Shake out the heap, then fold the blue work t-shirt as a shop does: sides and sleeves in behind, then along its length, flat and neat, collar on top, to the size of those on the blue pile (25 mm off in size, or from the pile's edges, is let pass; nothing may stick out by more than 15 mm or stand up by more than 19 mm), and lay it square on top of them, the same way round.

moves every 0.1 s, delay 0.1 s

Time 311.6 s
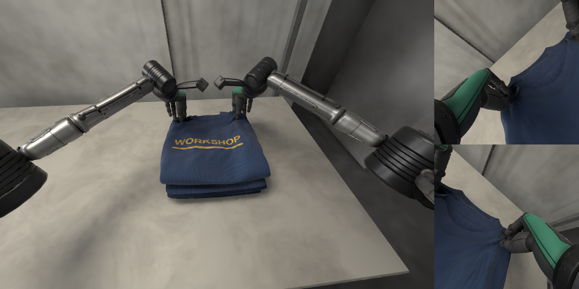C546 R521592381500600500482500598000t516539626i524552626m504552627r488547622l472549609e584555295 L471593376500600500501500400000t515464625i522451625m504449626r487453622l473451610e420554283 E494536

Ri495477489
hold
hold
R500500500 Li497524488
Lt505463480m503509495
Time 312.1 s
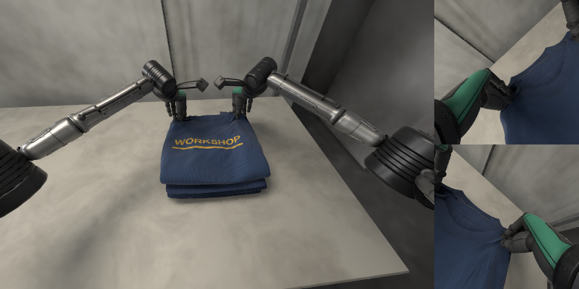C546 R521592381500600500482500598000t514539625i521553626m502551626r488547622l472549609e584555295 L471593376500600500501500400000t515460624i521449626m502452625r487453622l473451610e420554283 E494536

hold
hold
hold
Lm500510494
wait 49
R500498500 L500498500
R500495501501500500500 L500495500501500500500
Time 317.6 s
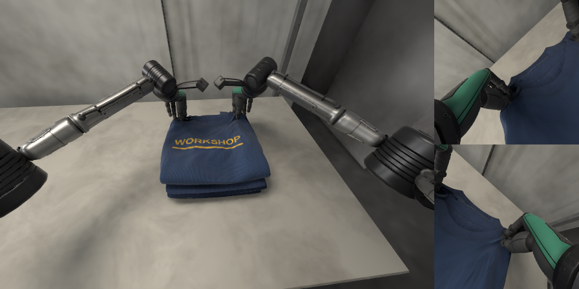C546 R521592381500600500482500598000t514539625i521553626m502551626r488547622l472549609e584555295 L471593376500600500501500400000t516460624i522448626m504451626r487453622l473451610e420554283 E494536

R500493501502500500500 L500493501
R500493501 L499493501502501500500
R500494501502499501500 L500493501
R500494501 L500493501502500500500
R500495503502500500500 L500494503502500500500
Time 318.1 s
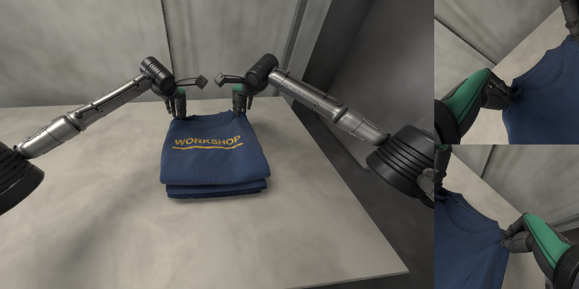C546 R521590382499600503482497598000t514539625i521553626m502551626r488547622l472549609e585554295 L471590377500600502500502400000t516460624i522448626m504451626r487453622l473451610e419553283 E494536

R500496505502500500500 L499496505502500500500
R499498506502500500500 L499497506502500500500
R499498507502500500500 L499498506
R499497507502500500500 L500497506502500500500
R500497506502500501500 L499497507502500500500
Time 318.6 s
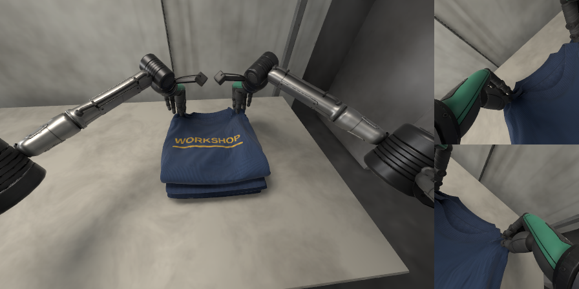C546 R520588384499600506482494598000t514539625i521553626m502551626r488547622l472549609e584554296 L471589379500600505501505400000t516460624i522448626m504451626r487453622l473451610e420553283 E494536

R500497506502500501500 L499497507502500500500
R500498506502500500500 L499497506502500500500
L500498504
hold
R500500500
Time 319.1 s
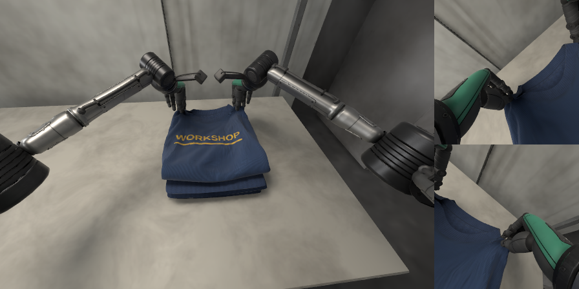C546 R520587387499600508482492598000t514539625i521553626m502551626r488547622l472549609e583553296 L470587382500600508501508400000t516460624i522448626m504451626r487453622l473451610e421552284 E494536

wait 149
R500499500 L500499500
R500497502501500501500 L500497502501500500500
R499495505503500501500 L499495505503500500500
R500494507504500501500 L499494506504500500500
R499494507503500500500 L499494506504500500500
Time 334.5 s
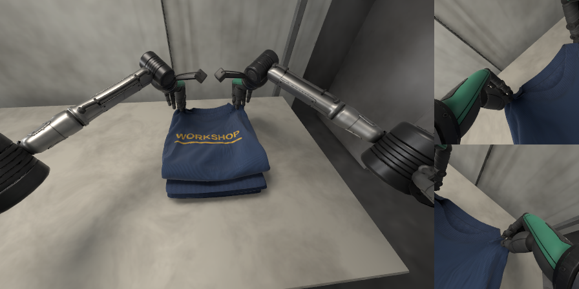C546 R520586388498599511482489598000t514539625i521553626m502551626r488547622l472549609e582553296 L470586384500599511501511401000t516460624i522448626m504451626r487453622l473451610e422552284 E494536

R499494507503500500500 L499493506503500500500
R499494506503500501500 L499493507503500500500
R500494506504500501500 L499494506503500500500
R500494507504500501500 L499495506504500500500
R500497508503500500500 L499496507504500500500
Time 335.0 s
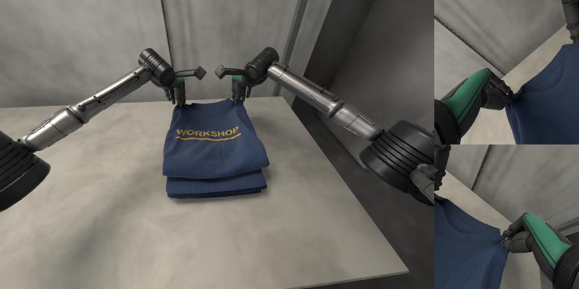C546 R520583392497599516482484597000t514540625i521553626m502551626r488547622l472549609e582553297 L470583387500599516500516401000t516460624i522448626m504451626r487453622l473451610e422551284 E494536

R499499508503500500500 L498499508504500500500
R499500509504500501500 L498501508503500500500
R500501509504500501500 L499501508503500500500
R500501509503500501500 L499500508504500500500
R500501508503500500500 L499500508504500500500
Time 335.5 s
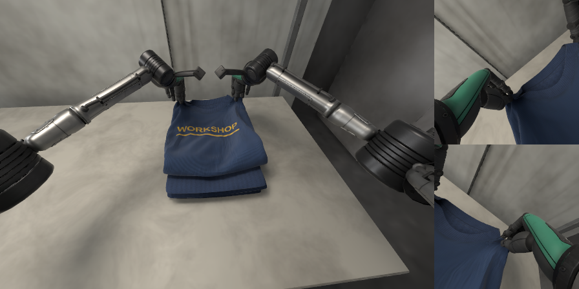C546 R520583397496598522482478596000t514540625i521553626m502551626r488547622l472549609e580553297 L469583391500598522501522402000t516460624i522448626m504451626r487453622l473451610e423552285 E494536

R500500505
L500500502
hold
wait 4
R500503501 L499503500499500500500
R500506501499500500500 L499506501
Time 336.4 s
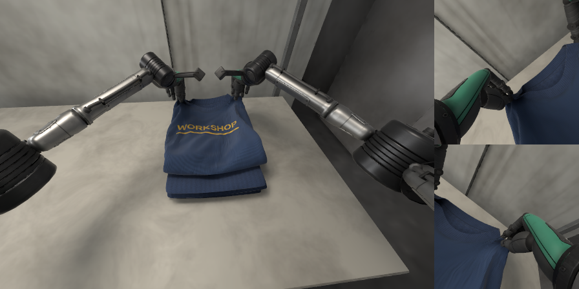C546 R520583399496597524482476595000t514540625i521553626m502551626r488547622l472549609e579554297 L469583393500597524500524403000t516460624i522448626m504451626r487453622l473451610e424552285 E494536

R500508502498500500500 L500509501498500500500
R500508502498501500500 L500509501498500500500
R500508502498501500500 L499509501498500500500
R500508501498500500500 L499508502498500500500
R500507501 L499508502498499500500
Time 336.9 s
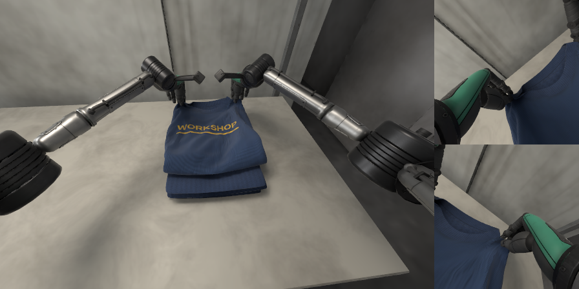C546 R520587399496598521483479596000t514540625i521553626m502551626r488547622l472549609e577554298 L469587394500598521500521402000t516460624i522448626m504451626r487453622l473451610e426553285 E494536

R500508502498500499500e497497502 L500508502498500500500
R500508502e496497502 L499509501498500500500e503498502
R500507502498500499500 L499508501498500500500
L499504501
hold
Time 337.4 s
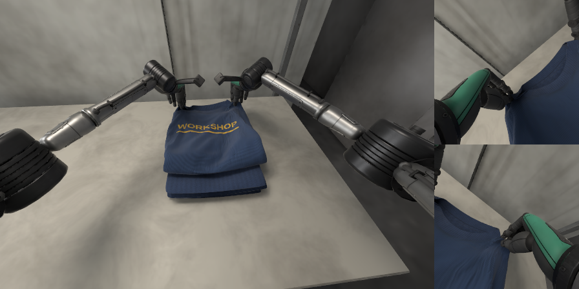C546 R520591400497598518483482597000t514540625i521553626m502551626r488547622l472549609e575554298 L468592395500598518501518402000t516460624i522448626m504451626r487453622l473451610e428552286 E494536

hold
hold
R500500500
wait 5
R500499501 L499500501
R500499503t505532484i499483492m502494496r499504500l499504501 L499499503t503472486i497517492m500504496r500495500l498496500
R500499504t502508495i500501498m501508499r500510500l498514501 L500499504t501495497i499497500m500490500r499483502l498488501
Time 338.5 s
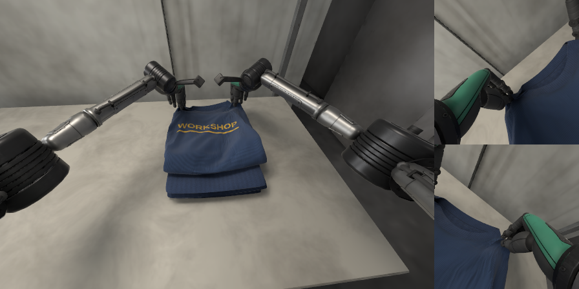C546 R520592400497598517483482597000t514540625i521553626m503551626r488547622l472549609e575554299 L468592395500598517501517402000t516460624i522448626m504451625r487453622l473451610e428552286 E494536

R500499504t502486499i502516499m501515500r499520500l500521501 L500499504t499515500i499484500m500483500r499477500l498478501
R500499504t502480500i503517500m501518500r500522501 L499499503t499521501i497481499m500479501r500483500l500483500
R499499503t501478501i502517500m501515500r501514500l501509499 L500498503t499522501i498483499m500485500r501492498l501491499
R499499503t500490500i500507500m500508500r501507499l501506499 L500499503t500510500i499492499m500493500r501495499l502494499
R500498503t500498500m500502500 L500499504t500502500i500498500
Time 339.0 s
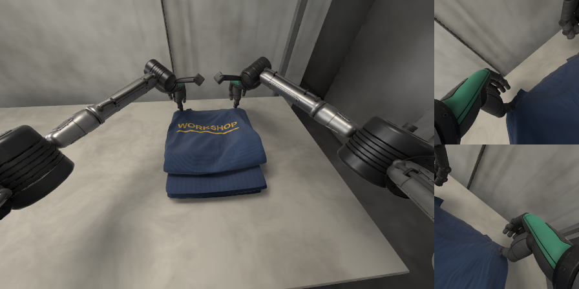C546 R519591402497598517482482597036t515521624i521572626m504571625r488571622l472570610e573553299 L468592397500598517501517402035t515479624i521428625m504428625r487431622l471430610e430551287 E494536

R500498503i500499500r500501500 L500499504
R500499503 L500499503
R500500504t500501500 L500499503
R499499503 L499498503
R499499502
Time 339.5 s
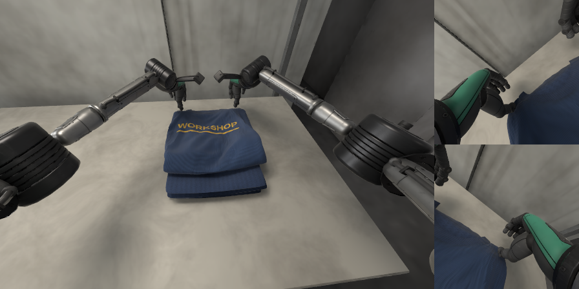C546 R519591404497598517482482597036t515521624i521572626m504572625r488573622l472574610e571552300 L468592399500599517501517401036t515479624i521428626m504428625r487427621l473426609e433551288 E494536

L500499501
hold
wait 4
R500499499
hold
hold
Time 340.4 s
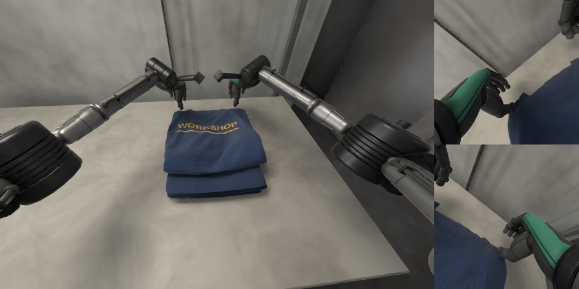C546 R519591405497598517482482597036t515521624i521572626m504572625r488573622l472574610e570552300 L468591399500598517501517402036t515479624i521428626m504428625r487427621l473426609e434550288 E494536

R500499500
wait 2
R500499502501500501500 L499499502501500500500
R499498505502500501500 L499498505503500500500
R499498507503500501500 L499497508504500500500
R499497508504500500500 L500497508504500500500
